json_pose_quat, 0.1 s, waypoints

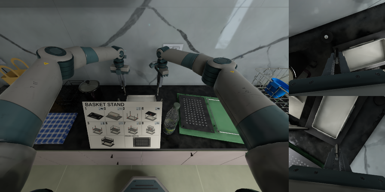R 787 -120 987, 0 0 -100, 94 34 0, 17. L 788 170 989, 0 0 -100, -17 -98 0, 17. Base. Head 0 46. Camera 139 0 1530, 69 0 -72, 0 -100 0
{"right": {"position": [0.787, -0.120, 0.987], "rotation": [0.001, 0.575, 0.818, 0.001], "gripper": 0.017}, "left": {"position": [0.788, 0.170, 0.989], "rotation": [0.002, 0.996, -0.087, 0.002], "gripper": 0.017}, "base": [0.000, 0.000, 0.000], "head": [-0.001, 0.801]}

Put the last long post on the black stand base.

{"right": {"position": [0.786, -0.120, 0.988], "rotation": [0.001, 0.575, 0.818, 0.002], "gripper": 0.000}, "left": {"rotation": [0.002, 0.997, -0.081, 0.001], "gripper": 0.000}, "head": [-0.003, 0.801]}
